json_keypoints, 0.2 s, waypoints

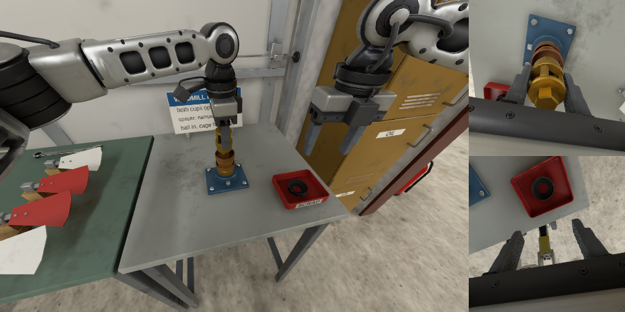R 382 -210 191, 0 0 -100, 0 -100 0, 70. L 472 12 157, 0 0 -100, 98 19 0, 43. Base. Head -2 40. Camera 125 -3 395, 76 -3 -65, -4 -100 0
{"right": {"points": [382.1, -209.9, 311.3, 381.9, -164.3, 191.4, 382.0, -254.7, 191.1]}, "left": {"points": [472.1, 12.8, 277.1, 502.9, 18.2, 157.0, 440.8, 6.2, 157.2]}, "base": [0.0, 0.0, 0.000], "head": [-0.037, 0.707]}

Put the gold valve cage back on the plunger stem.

{"right": {"points": [381.8, -209.7, 311.3, 381.7, -164.2, 191.5, 381.7, -254.6, 191.2]}, "left": {"points": [471.9, 12.6, 272.5, 498.4, 17.2, 152.4, 445.1, 6.9, 152.5]}, "base": [0.1, 0.0, 0.000]}
